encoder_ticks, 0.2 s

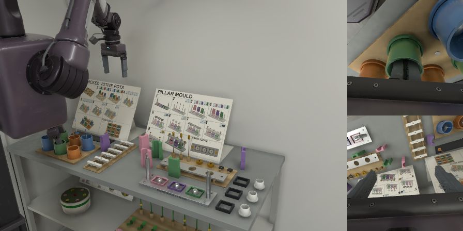R joints 148 -13 -135 84 -29 61 -161, 472 86 420, 0 0 -100, 0 100 0, 110. L joints 67 87 -116 114 -31 -16 72, 314 363 35, 18 -12 -98, 55 84 0, 6. Torso joints 872. Base. Camera -325 -970 729, 69 63 -37, 67 -74 -3
3733,1895,506,3002,1723,2745,217,110,2809,3040,724,3348,1696,1866,2866,6,872,0,0,2048

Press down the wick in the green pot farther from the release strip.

3737,1899,509,3009,1723,2742,217,110,2832,3084,757,3398,1636,1862,2878,8,872,0,0,2048
